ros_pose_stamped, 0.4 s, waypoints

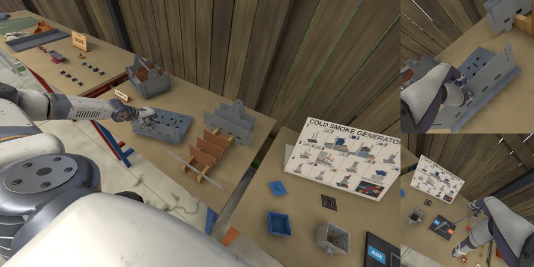R 363 -468 508, 0 0 -100, 100 0 0, 96, tips 15 -12 123, 21 106 124, 4 106 125, -13 107 122, -28 104 102. L 458 549 104, 8 -2 -100, -100 -1 -8, 1, tips 15 -38 125, 20 -56 125, 4 -52 126, -13 -48 122, -27 -50 109. Head 33 50. Camera 114 41 716, 54 35 -77, 54 -84 0
right_pose: {position: {x: 0.3625, y: -0.4681, z: 0.5075}, orientation: {x: 0.707, y: 0.707, z: 0.000, w: 0.000}}
right_gripper: {position: 0.0960}
right_thumb: {thumb_x: 0.0149, thumb_y: -0.0120, thumb_z: 0.1231}
right_index: {index_x: 0.0211, index_y: 0.1056, index_z: 0.1242}
right_middle: {middle_x: 0.0039, middle_y: 0.1063, middle_z: 0.1253}
right_ring: {ring_x: -0.0126, ring_y: 0.1067, ring_z: 0.1216}
right_little: {little_x: -0.0281, little_y: 0.1044, little_z: 0.1022}
left_pose: {position: {x: 0.4581, y: 0.5495, z: 0.1043}, orientation: {x: -0.710, y: 0.703, z: -0.035, w: 0.023}}
left_gripper: {position: 0.0006}
left_thumb: {thumb_x: 0.0153, thumb_y: -0.0383, thumb_z: 0.1248}
left_index: {index_x: 0.0203, index_y: -0.0556, index_z: 0.1254}
left_middle: {middle_x: 0.0040, middle_y: -0.0520, middle_z: 0.1255}
left_ring: {ring_x: -0.0125, ring_y: -0.0484, ring_z: 0.1224}
left_little: {little_x: -0.0274, little_y: -0.0495, little_z: 0.1088}
head: {pan: 0.574, tilt: 0.873}

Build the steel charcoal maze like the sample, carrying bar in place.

right_pose: {position: {x: 0.3628, y: -0.4678, z: 0.5076}, orientation: {x: 0.707, y: 0.707, z: 0.000, w: 0.000}}
left_pose: {position: {x: 0.4578, y: 0.5494, z: 0.1212}, orientation: {x: -0.710, y: 0.703, z: -0.035, w: 0.022}}
left_gripper: {position: 0.0190}
left_thumb: {thumb_x: 0.0153, thumb_y: -0.0303, thumb_z: 0.1238}
left_index: {index_x: 0.0204, index_y: -0.0634, index_z: 0.1252}
left_middle: {middle_x: 0.0040, middle_y: -0.0636, middle_z: 0.1253}
left_ring: {ring_x: -0.0125, ring_y: -0.0614, ring_z: 0.1217}
left_little: {little_x: -0.0276, little_y: -0.0642, little_z: 0.1087}
